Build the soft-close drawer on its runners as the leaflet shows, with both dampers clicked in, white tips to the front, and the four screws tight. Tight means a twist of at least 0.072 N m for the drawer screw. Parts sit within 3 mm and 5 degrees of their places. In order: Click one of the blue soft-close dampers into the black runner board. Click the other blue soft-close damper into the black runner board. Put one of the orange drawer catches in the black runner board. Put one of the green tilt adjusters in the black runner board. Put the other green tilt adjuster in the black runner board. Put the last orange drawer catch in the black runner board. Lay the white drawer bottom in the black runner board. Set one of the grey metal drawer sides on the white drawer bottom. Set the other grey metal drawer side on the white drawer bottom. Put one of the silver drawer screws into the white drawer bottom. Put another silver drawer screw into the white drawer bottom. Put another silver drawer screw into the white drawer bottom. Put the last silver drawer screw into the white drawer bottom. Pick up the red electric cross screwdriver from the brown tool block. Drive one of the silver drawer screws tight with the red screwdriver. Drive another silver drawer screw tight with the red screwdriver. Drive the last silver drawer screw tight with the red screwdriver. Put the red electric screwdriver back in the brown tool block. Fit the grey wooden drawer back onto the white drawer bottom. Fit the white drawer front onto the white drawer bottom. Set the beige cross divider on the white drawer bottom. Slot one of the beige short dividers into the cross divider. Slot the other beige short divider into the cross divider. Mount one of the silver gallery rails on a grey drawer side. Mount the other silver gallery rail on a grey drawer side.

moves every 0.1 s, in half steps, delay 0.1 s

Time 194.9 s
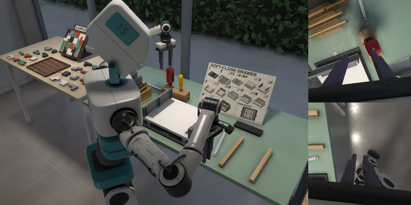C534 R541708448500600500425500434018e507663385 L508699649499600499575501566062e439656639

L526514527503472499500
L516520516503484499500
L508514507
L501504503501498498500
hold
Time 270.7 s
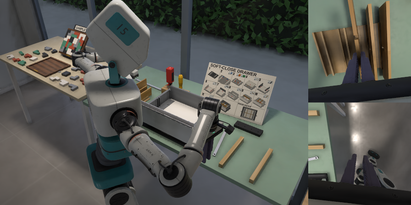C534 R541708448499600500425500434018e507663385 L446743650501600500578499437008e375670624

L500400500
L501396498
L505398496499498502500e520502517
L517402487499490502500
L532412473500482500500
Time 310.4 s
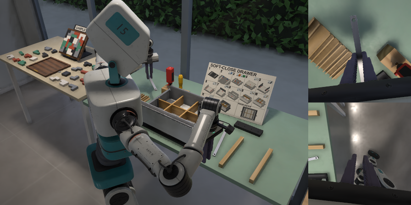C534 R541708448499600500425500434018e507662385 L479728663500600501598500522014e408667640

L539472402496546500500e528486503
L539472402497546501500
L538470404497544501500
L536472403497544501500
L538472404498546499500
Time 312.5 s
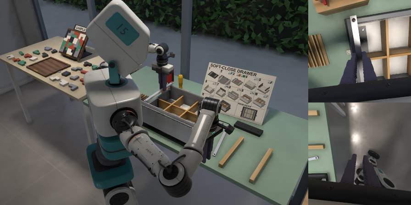C534 R541708448500600500425500434018e507663385 L501719608500600499577499437014e433659640

L500510500
L502512501
L502512501
L502510501
L500500500500500500500
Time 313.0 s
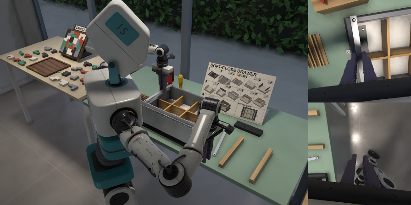C534 R541708447500600500425500434018e507663385 L501720608500600499577499437014e433660640

L500500500500500500500
hold
L500500500
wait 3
L502504501503500499500
L502508501
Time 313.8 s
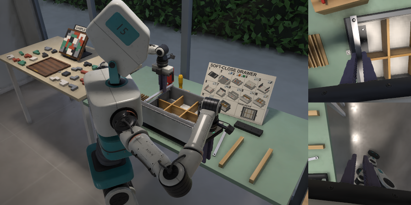C534 R541708448500600500425500434018e507663385 L501720608500600499577499437014e433660640

L502510501
L502510501503498499500
hold
L502500501500500500500
L500500500498500499500
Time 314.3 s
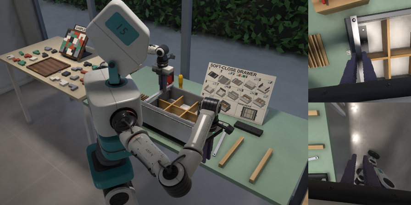C534 R541708448500600500425500434018e507663385 L501721608500600500577500437014e434660640

hold
hold
hold
hold
L500502500
L500504500
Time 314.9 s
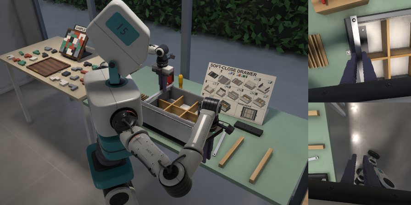C534 R541708448500600500425500434018e507663385 L501721608500600500577499437014e433660640

hold
L498506499
hold
hold
L499506502
hold
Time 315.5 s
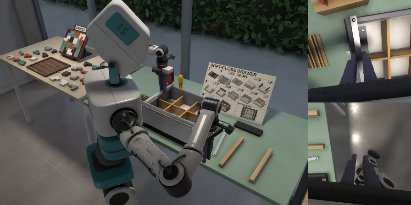C534 R541708448500600500425500434018e507663385 L501721608501600500577499437014e433661640

L497506501499498502500
L498506499
L500506500
L499506502
L499508502
L499508502500500500500
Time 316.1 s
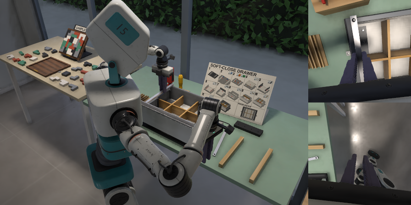C534 R541708447500600500425500434018e507663385 L501722608501600501578499437014e433661640

L499510502
hold
L499508502
L500506500
hold
L497506501
hold
L499506502
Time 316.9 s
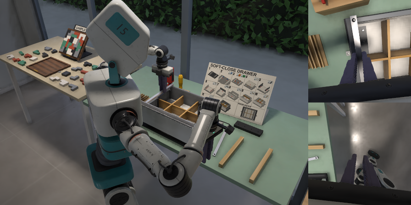C534 R541708447499600500425500434018e507663385 L501722608501600500578499437014e433661640

L498506503
L500506504
L501506505
L502506504
L502506501
hold
L503506499
hold
L502506497
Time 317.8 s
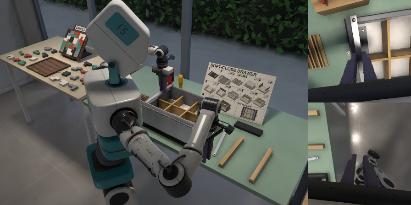C534 R541708448500600500425500434018e507663385 L501722608501600501578500437014e433661640

hold
L499506497
hold
L498506499
L496506500
L495506501
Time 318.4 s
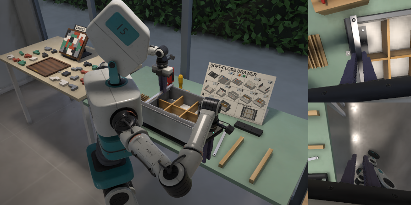C534 R541708447500600500425500434018e507663385 L501722607501600501578499437014e433661640

L495506504
L497506505
L496506507
L497506510
L499506509
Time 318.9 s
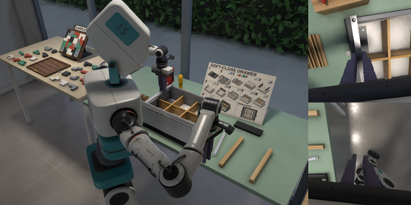C534 R541708447499600500425500434018e506663385 L501722608502600500578499437014e432661640

L498508511
L498508511
L501506510
hold
L499508509
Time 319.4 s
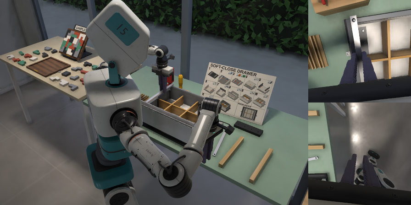C534 R541708447500600500425500434018e507663385 L501722608502600500578499437014e433661640

L503508506
L502506504
hold
L505508503
L505506499
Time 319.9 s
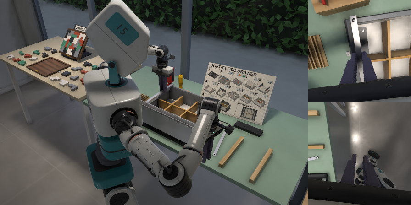C534 R541708447500600500425500434018e507663385 L501722608501600501578500437014e433661640

hold
L505506496
L503506495
L503506495
L500506496
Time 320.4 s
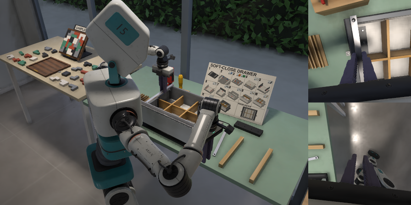C534 R541708448500600500425500434018e507663385 L501722607501600501578500437014e434661640

L500504496
L499504495
L497506494
L495506492
L495506497
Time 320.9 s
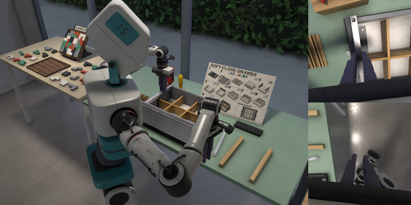C534 R541708448500600500425500434018e507663385 L501722607501600501578500437014e434661640

L494506499
L491506499
hold
L489506503
L489506503
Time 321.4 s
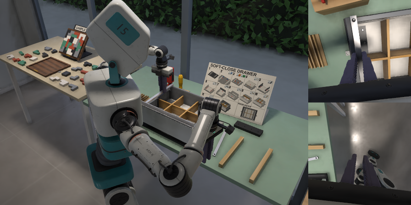C534 R541708448499600500425500434018e507663385 L501722607502600501578499438014e433661640

L489506503
L490506506
L490508508
hold
L492508509
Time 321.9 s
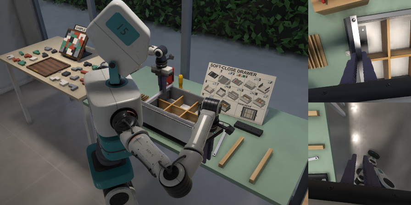C534 R541708447499600500425500434018e506663385 L501722607503600500578498437014e432662640

L496508507
L497508505501498503500
L498508503
L500508500501496503500
L502508501501498503500
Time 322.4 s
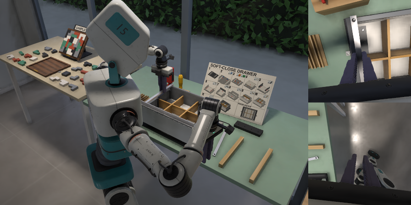C534 R541708447500600500425500434018e507663385 L501722607502600501578499437014e432662640

L503506499499502502500
L501506498499506502500
hold
L502506501
L502506504
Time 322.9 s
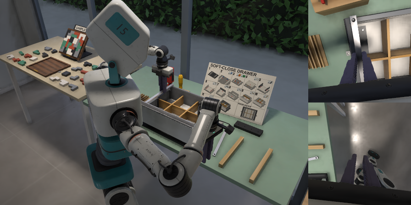C534 R541708448500600500425500434018e507663385 L501722607501600501577500436014e434661640

hold
L502506501
L504506500
hold
L506506501
L509506501498502499500
L510506499
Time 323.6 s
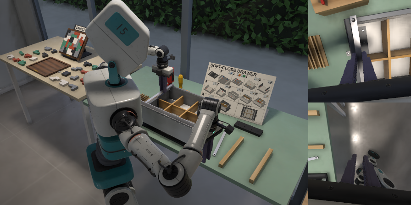C534 R541708447500600500425500434018e507663385 L501722608500600501577500436014e434661640

L511506497
L514506496
hold
L512504495
L502500501500500500500
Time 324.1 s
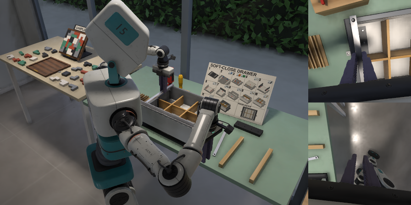C534 R541707448500600500425500434018e507663385 L502722607500600501577501436014e435661640

hold
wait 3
L504502500500500500514
L504502500500500500510
hold
hold
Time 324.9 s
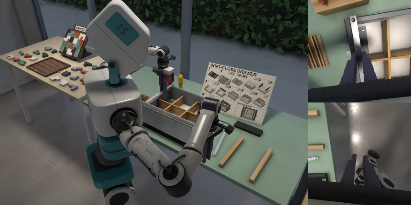C534 R541708448500600500425500434018e507663385 L502722608499600502577501437014e435661640

hold
hold
hold
hold
R506506510500494500513 L500484500
R511510525499486497500 L496468500
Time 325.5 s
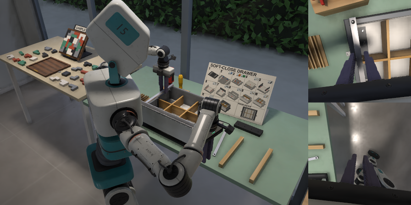C534 R541708448500600500425500434018e507663385 L502722608500600501577501437024e435661640

R520518542498476496500 L483454506
R528524556498466496500 L464446514
R534530571499458495500 L440452523498500499500
R540536582500452493500 L425464528497500501500
R541538587498450492500 L423476529
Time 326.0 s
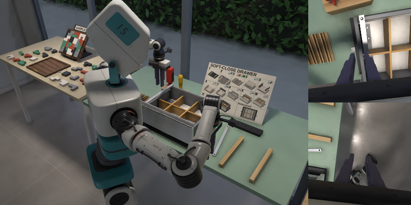C534 R548713460503600499445500417031e517661393 L494710610500600501577500437024e428659641

R543536588498448492500 L430486524
R545536589500448493500e552498573 L450500517
R543538588500448493500 L473510510
R543538588499448490500 L488510505499500502500
R542538590501450491500
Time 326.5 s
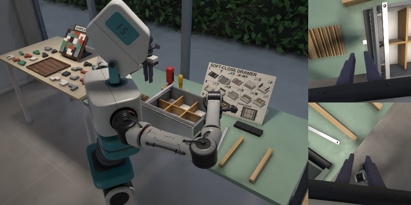C534 R559723485509600499491500400031e533661413 L479707616500600500577500437024e411662640

R544536591502450492500
R544536591505448491500
R542536590507448492500
R542536590507448492500
R542536590507448492500
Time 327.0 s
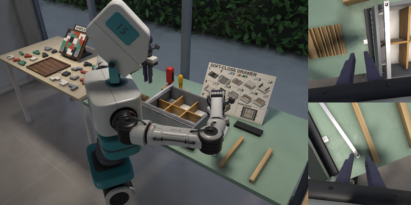C534 R570734510514599507539501408031e541666433 L478708616500600500577500437024e411663640

R543536593505450491500
R541536592505450491500
R539538588507450492500
R536538577506456494500
R531540562506464494500
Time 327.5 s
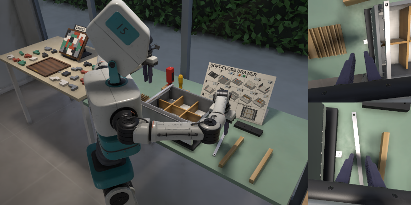C534 R581744534513598518577501437031e543673454 L478708616500600500577500437024e411663640

R520536542505476496500
R511530520502488497500
R506516506
R503506502
hold
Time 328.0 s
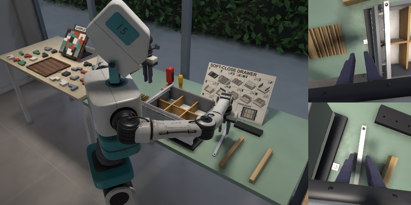C534 R585753544512597522588500453031e541678464 L478708616500600500577500436024e411663640

hold
R500514500
R501530498501500498500
R501538498
R503532499
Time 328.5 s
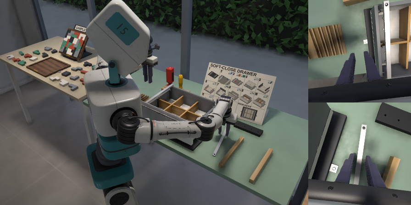C534 R586757544513597523588500453031e541680464 L478708616500600500577500437024e411663640

R500518500
hold
R500502500
R500500500502498501469
hold
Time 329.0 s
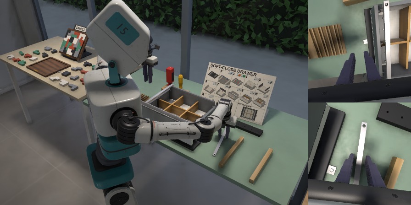C534 R586761544513597523588500453031e540682465 L478708616500600500577500437024e411663640

R500500500500500500500
hold
hold
hold
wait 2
R500480500
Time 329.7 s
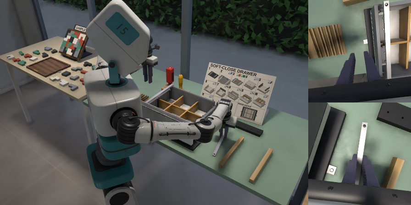C534 R586761544512596523589500454014e540682465 L478708616500600500577500437024e411663640

R499458502
R491430507500502500500
R480410514500504500500
R470400519500506500500
R464400521499508502500
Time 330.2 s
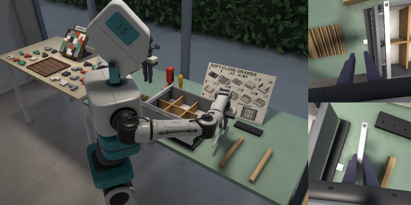C534 R583744547513596524588500452014e542675463 L478708616500600500577500437024e411663640

R461400523499510502500
R459400527499508502500
R459400527500508500500e493438524
R459402527500510500500
R459402527499508502500 L500500500
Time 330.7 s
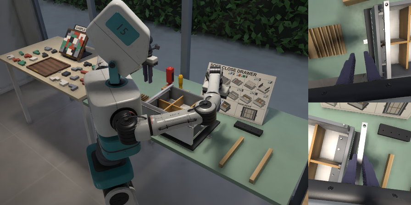C534 R572716553515596522583500444014e541660466 L478708616500600500577500437024e411663640

R458408528499508502500
R455442529500510500500
R455486529500510500500
R471538518500506500500
R490574508
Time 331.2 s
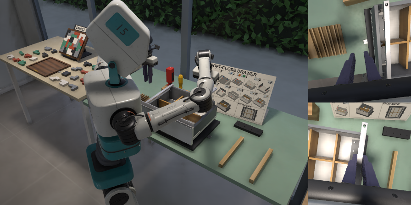C534 R560702561517596520578500437014e537650474 L478708616500600500577500437024e411663640

R500574500
R500548500
R498522499
R498508499
R500500500
